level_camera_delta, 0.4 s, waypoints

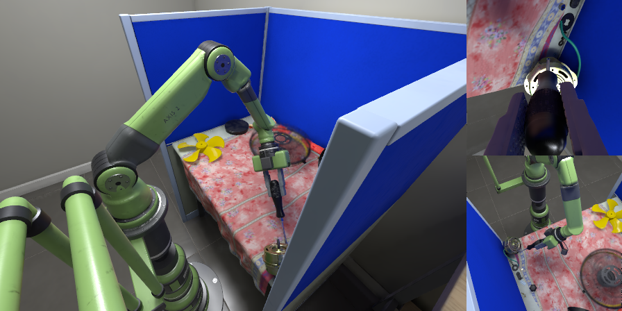R 141 507 393, 18 72 -67, 84 -47 -28, 31. Camera 645, 0 65 76, 100 0 0

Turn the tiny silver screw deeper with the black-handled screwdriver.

R505491510494472539469
